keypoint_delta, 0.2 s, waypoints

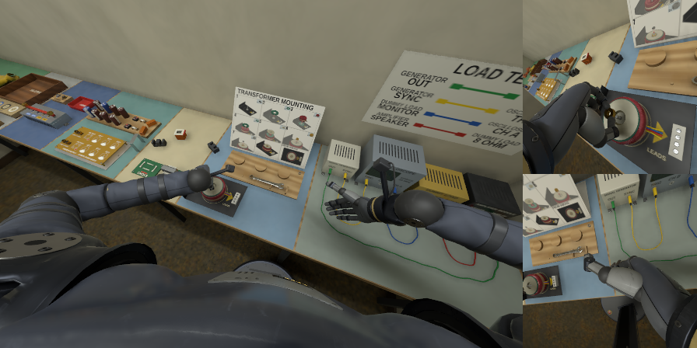R 197 506 193, -81 58 -1, 49 70 52, 30, tips 86 61 87, 21 106 124, 4 107 125, -13 107 121, -29 103 103. L -215 641 365, 0 100 0, 42 0 -91, 8, tips 18 -31 106, 18 -62 108, 6 -45 63, -10 -42 56, -22 -42 51. Base. Head 10 57. Camera 734, 0 84 54, 100 0 0

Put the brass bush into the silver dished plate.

R501500500502504503497497498t500500500i500499500m500500500r500500500l501501499 L501500500497500507503500493t501494497i501507497m500500500r500500500l500500500 B500500500 E500500
